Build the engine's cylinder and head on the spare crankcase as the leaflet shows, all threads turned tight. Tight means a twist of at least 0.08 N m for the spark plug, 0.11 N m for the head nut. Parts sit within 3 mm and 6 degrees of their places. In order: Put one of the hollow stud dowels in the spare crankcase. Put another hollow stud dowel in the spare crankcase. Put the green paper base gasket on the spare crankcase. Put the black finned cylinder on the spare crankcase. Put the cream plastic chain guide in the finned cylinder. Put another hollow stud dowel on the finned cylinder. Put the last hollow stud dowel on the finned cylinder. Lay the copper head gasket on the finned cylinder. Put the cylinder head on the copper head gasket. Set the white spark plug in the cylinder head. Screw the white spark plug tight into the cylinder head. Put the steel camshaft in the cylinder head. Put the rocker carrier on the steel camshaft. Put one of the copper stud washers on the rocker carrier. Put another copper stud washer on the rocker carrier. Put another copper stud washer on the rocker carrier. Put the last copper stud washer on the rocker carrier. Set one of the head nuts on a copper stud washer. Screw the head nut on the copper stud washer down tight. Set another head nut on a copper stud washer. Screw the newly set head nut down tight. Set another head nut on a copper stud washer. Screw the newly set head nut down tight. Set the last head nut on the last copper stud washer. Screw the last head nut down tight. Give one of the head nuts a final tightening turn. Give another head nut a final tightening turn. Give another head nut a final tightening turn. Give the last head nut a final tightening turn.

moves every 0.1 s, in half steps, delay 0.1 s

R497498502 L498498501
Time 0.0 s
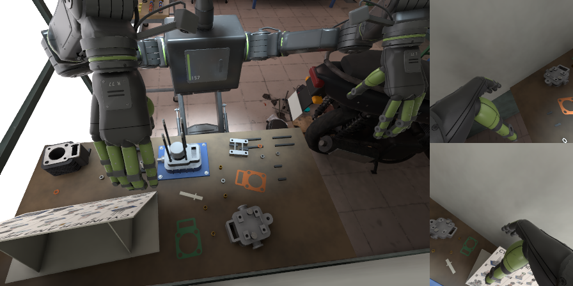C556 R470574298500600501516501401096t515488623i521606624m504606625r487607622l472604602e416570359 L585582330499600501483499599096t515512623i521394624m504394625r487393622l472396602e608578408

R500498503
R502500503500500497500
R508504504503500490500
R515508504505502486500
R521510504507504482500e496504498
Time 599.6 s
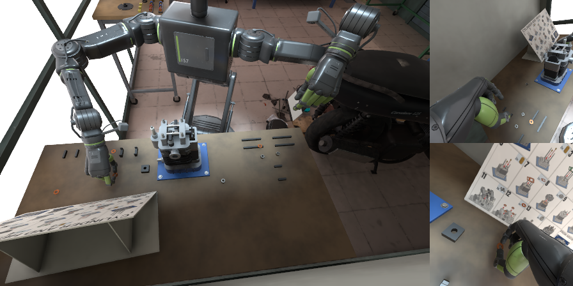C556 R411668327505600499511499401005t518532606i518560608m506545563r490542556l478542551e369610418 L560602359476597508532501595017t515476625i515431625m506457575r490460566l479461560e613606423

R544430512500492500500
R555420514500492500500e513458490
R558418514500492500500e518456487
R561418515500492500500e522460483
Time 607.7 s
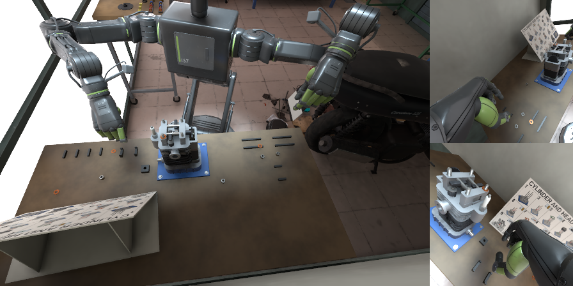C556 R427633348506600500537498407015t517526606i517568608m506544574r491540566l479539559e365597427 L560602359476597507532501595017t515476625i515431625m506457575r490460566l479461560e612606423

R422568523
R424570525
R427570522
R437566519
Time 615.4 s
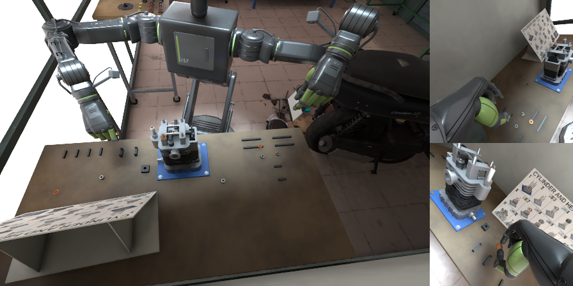C556 R417641353507600499545496411005t517531606i518559608m507544567r490542560l478540554e358603437 L560602359476597507532501595017t515476625i515431625m506457575r490460566l479461560e613606422

R579426496500492500500
R579424499500492500500
R578424497499490498500
R580422497499490498500e549452456
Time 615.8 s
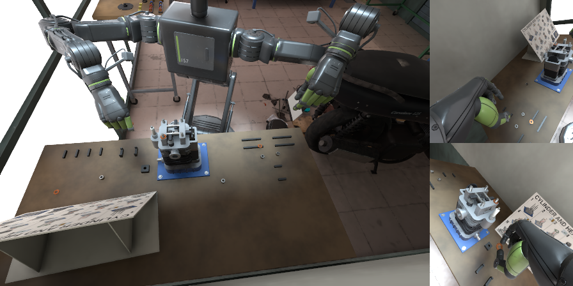C556 R435624352506600500551496414005t517531606i518559608m507544567r490542560l478540554e365595427 L560602359476597507532501595017t515476625i515431625m506457575r490460566l479461560e612606422

R580424497500490500500e553450458
R578434497500492500500e556456461
R573448498499492498500e552464466
R553488500500494500500
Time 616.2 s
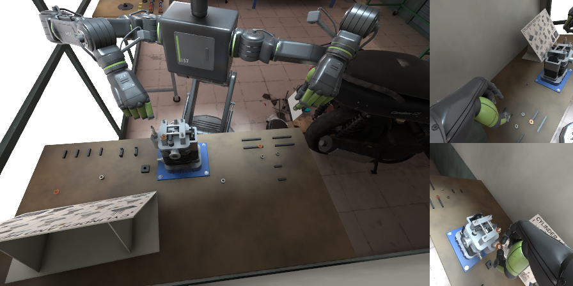C556 R452610351507600500557496418005t517531606i518559608m507544567r490542560l478540554e377585417 L560602359476597508532501595017t515476625i515431625m506457575r490460566l479461560e612606423

R531520502500496500500
R511534502
R501526502499498498500
R498512501
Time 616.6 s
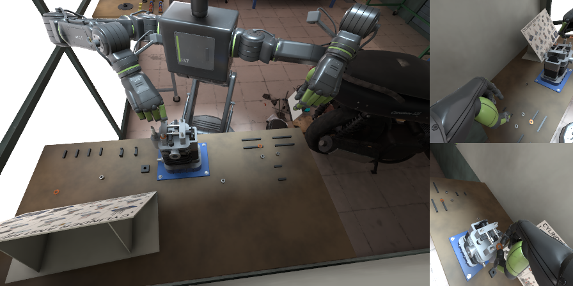C556 R459613351506600501559497420005t517531606i518559608m507544567r490542560l478540554e381584413 L560602359476597507532501595017t515476625i515431625m506457575r490460566l479461560e613606422

hold
hold
hold
hold
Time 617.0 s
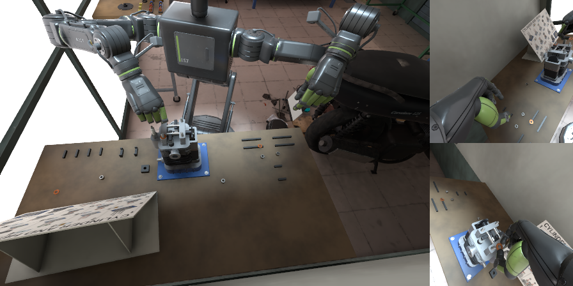C556 R459614350507600500560496420005t517531606i518559608m507544567r490542560l478540554e381585413 L560602359476597507532501595017t515476625i515431625m506457575r490460566l479461560e612606423

R498500504
R501502504
R502506503
R502508503
R504508505
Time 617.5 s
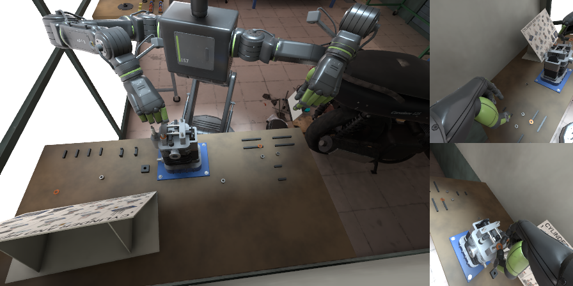C556 R459615351507600500560496420005t517531606i518559608m507544567r490542560l478540554e381585413 L560602359476597507532501595017t515476625i515431625m506457575r490460566l479461560e613606423

R502508503
R500508503
R500508503
R498508504
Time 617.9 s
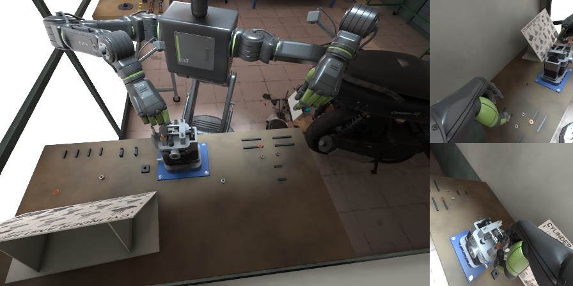C556 R460618351507600500560496420005t517531606i518559608m507544567r490542560l478540554e381586412 L560602359476597507532501595017t515476625i515431625m506457575r490460566l479461560e613606423

R497508502
R498510501
R500510503
R500510503
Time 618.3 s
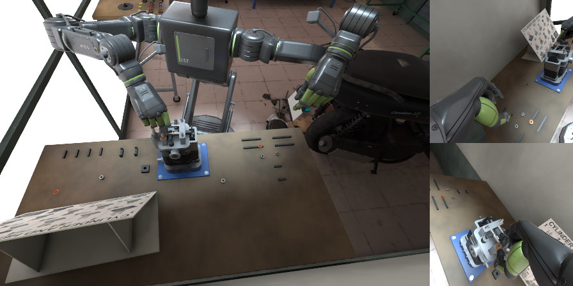C556 R460620351507600500560496420005t517532606i518559608m507544567r490542560l478540554e380587412 L560602359476597507532501595017t515476625i515431625m506457575r490460566l479461560e612606423

R500508503
R500506503
hold
R498498501
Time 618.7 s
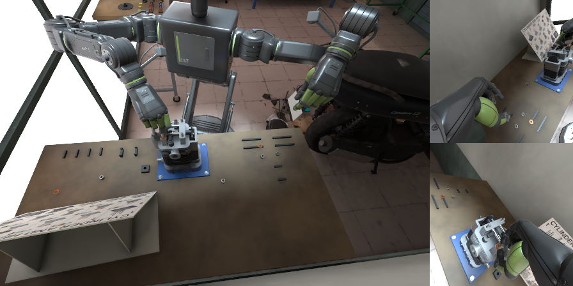C556 R460622351507600500560496420005t517531606i518559608m507544567r490542560l478540554e380588412 L560602359476597507532501595017t515476625i515431625m506457575r490460566l479461560e612606423

hold
hold
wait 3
R498498504
Ri500499499
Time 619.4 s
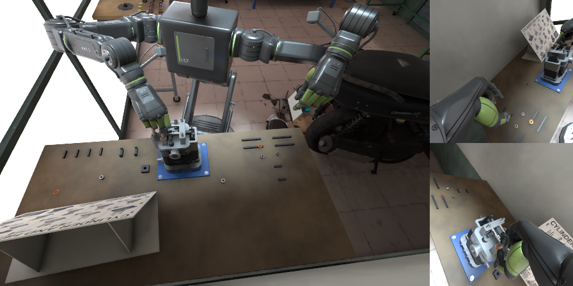C556 R460622351507600500560496420005t517531606i518559608m507544567r490542560l478540554e380588412 L560602359476597507532501595017t515476625i515431625m506457575r490460566l479461560e613606423

Rt500499500i500501500
Rt500497500i500503500
Rt500495501i500505500
Rt500495500i499508500m500500503r500500502l500500502
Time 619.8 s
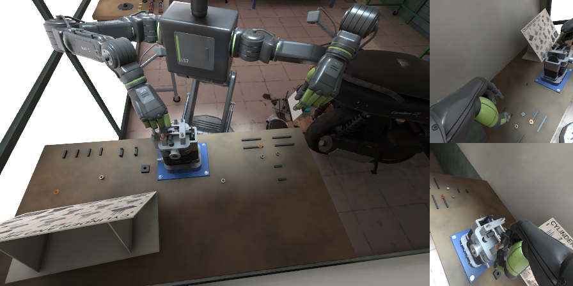C556 R460622351507600500560496420006t517530606i518560608m507544567r490542560l478540554e380588412 L560602359476597507532501595017t515476625i515431625m506457575r490460566l479461560e613606423

Rt500497500m500499505r500498503l501499503
Ri499504500m500500505r500499504l501499504
Rm500500504r500499503
Rm500500503r500500502
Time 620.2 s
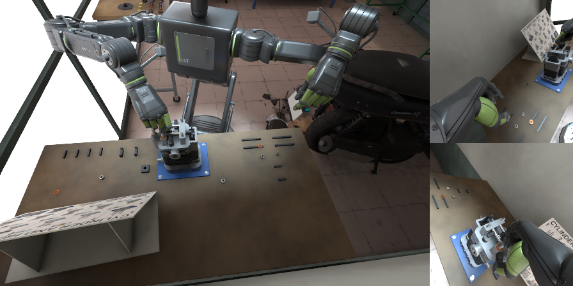C556 R460622351507600500560496420015t517526606i517567608m507543571r490541563l479539557e380588412 L560602359476597507532501595017t515476625i515431625m506457575r490460566l479461560e613606423

R498498501r500500502l500500501
hold
hold
R500490503
R500480503
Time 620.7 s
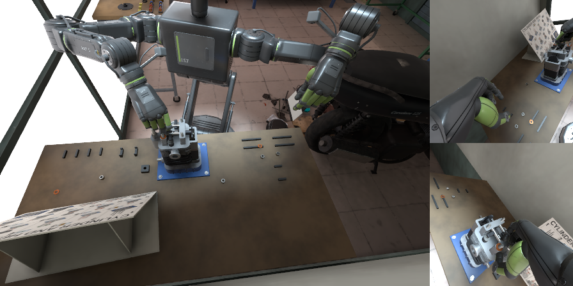C556 R460622351507600500560496420015t517526606i517568608m506543574r490541566l479539559e380588412 L560602359476597507532501595017t515476625i515431625m506457575r490460566l479461560e613606423

R498460501
R498442501
R497442502
R498454504
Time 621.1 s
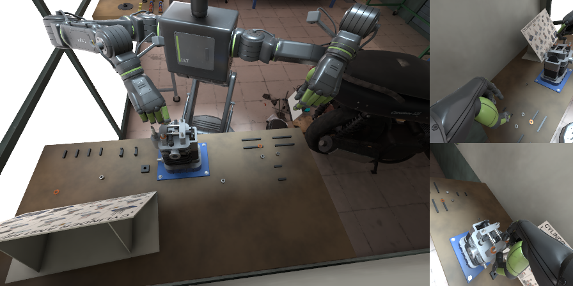C556 R460612351507600500560496420015t517526606i517568608m506543574r490541566l479539559e381585412 L560602359476597507532501595017t515476625i515431625m506457575r490460566l479461560e612606423

R498474501
R498488501
hold
hold
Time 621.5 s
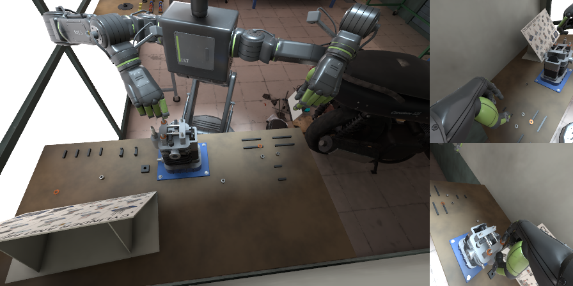C556 R460608351507600500560496420015t517526606i517568608m506543574r490541566l479539559e383583412 L560602359476597507532501595017t515476625i515431625m506457575r490460566l479461560e613606423

hold
R481506494500504500500
R460514487500508500500
R437524479500514500500e472512519
R422530473500516500500
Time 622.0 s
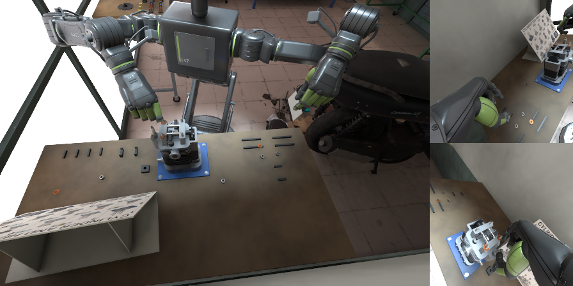C556 R455610349507600500556496417015t517526606i517568608m506543574r490541566l479539559e381584413 L560602359476597507532501595017t515476625i515431625m506457575r490460566l479461560e612606423

R413534470500518500500
R409538468500520500500
R408538467500520500500
R409538465500518500500
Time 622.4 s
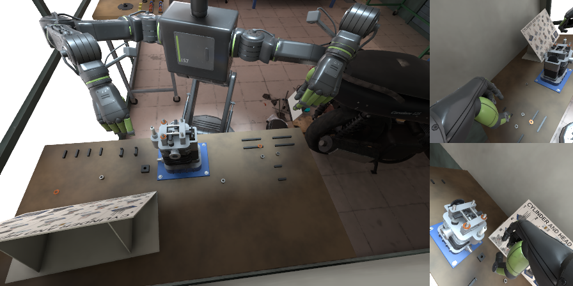C556 R436618342507600499544496410015t517526606i517568608m506543574r490541566l479539559e373589418 L560602359476597507532501595017t515476625i515431625m506457575r490460566l479461560e612606423

R408536467500518500500e479518518
R408536467500520500500
R409536468500520500500
R409538468500520500500
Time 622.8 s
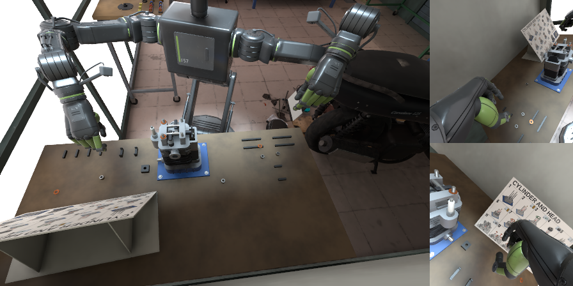C556 R416626334507600499531497405015t517526606i517568608m506543574r490541566l479539559e368594422 L560602359476597508532501595017t515476625i515431625m506457575r490460566l479461560e612606423

R408536467500520500500
R408536467500520500500
R409538468500518500500e499514496
R410536467498518501500
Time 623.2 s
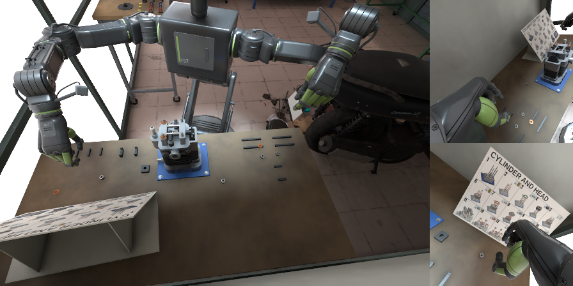C556 R398634328507600499518497402015t517526606i517568608m506543574r490541566l479539559e367600423 L560602359476597507532501595017t515476625i515431625m506457575r490460566l479461560e613606422

R410536467498520501500
R410540467500520500500
R413544467500520500500
R420550470498520501500
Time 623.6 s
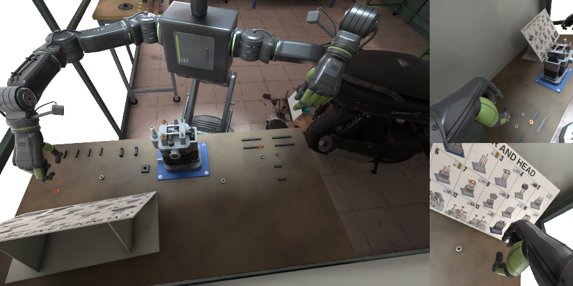C556 R376644320507600498502498400015t517526606i517568608m506543574r490541566l479539559e368603421 L560602359476597507532501595017t515476625i515431625m506457575r490460566l479461560e613606423

R433562477500518503500
R452570483501516502500
R474566492498514501500
R490558497498510501500e503518498
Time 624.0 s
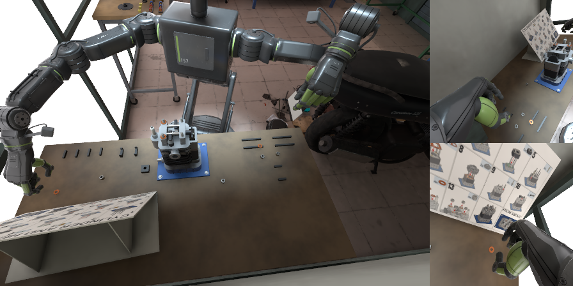C556 R363658315506600498489498401015t517526606i517568608m506543574r490541566l479539559e373610415 L560602359476597507532501595017t515476625i515431625m506457575r490460566l479461560e613606423

R498540501e503514500
R501524502e503514500
R500512503e500506500
hold
